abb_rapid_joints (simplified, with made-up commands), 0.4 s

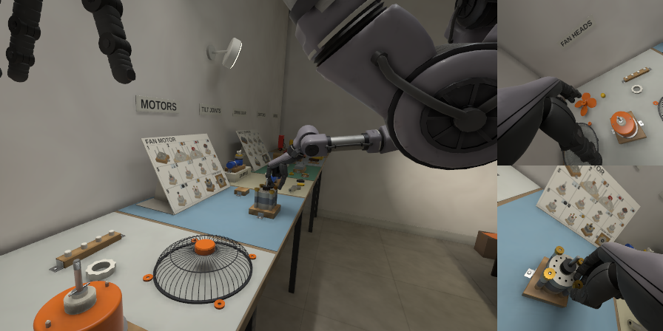R joints -10 41 92 20 -49 34, 433 -551 106, 0 -2 -100, 92 -40 0, 14, tips 15 32 124, 22 61 125, 5 61 126, -11 40 66, -27 37 59. L joints 40 -20 98 -20 -101 -3, 602 157 394, 0 0 -100, -100 0 0, 96, tips 15 12 123, 26 -105 124, 5 -106 125, -16 -106 122, -40 -102 103. Torso joints 605. Base. Camera 406 342 360, 15 -97 -20, -99 -16 5
T_ROB_R: MoveAbsJ [-9.9,40.9,92.2,19.9,-49.4,33.7], v10, fine, tool0;
T_ROB_R: g_MoveTo 14.3;
T_ROB_R: Set_thumb [15.1,31.9,124.4];
T_ROB_R: Set_index [21.7,61.0,125.3];
T_ROB_R: Set_middle [5.0,61.4,125.6];
T_ROB_R: Set_ring [-11.3,39.8,66.3];
T_ROB_R: Set_little [-27.0,37.4,59.2];
T_ROB_L: MoveAbsJ [40.4,-20.0,98.1,-20.3,-101.0,-2.8], v10, fine, tool0;
T_ROB_L: g_MoveTo 96.0;
T_ROB_L: Set_thumb [15.0,12.0,123.1];
T_ROB_L: Set_index [25.9,-105.4,124.4];
T_ROB_L: Set_middle [5.0,-106.2,125.3];
T_ROB_L: Set_ring [-16.1,-106.4,121.7];
T_ROB_L: Set_little [-39.7,-102.0,103.2];
Set_torso [604.9];
Set_base [0.0,0.0,0.0];

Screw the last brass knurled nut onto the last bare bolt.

T_ROB_R: MoveAbsJ [-4.4,33.1,90.0,1.6,-63.4,59.1], v200, fine, tool0;
T_ROB_R: g_MoveTo 0.0;
T_ROB_R: Set_thumb [16.1,42.5,121.3];
T_ROB_R: Set_index [21.7,57.1,123.7];
T_ROB_R: Set_middle [5.0,58.0,123.0];
T_ROB_R: Set_ring [-11.3,40.2,61.7];
T_ROB_R: Set_little [-27.0,37.9,56.7];
T_ROB_L: MoveAbsJ [40.4,-20.1,98.0,-20.4,-100.9,-2.8], v10, fine, tool0;
Set_base [0.0,-0.1,0.0];
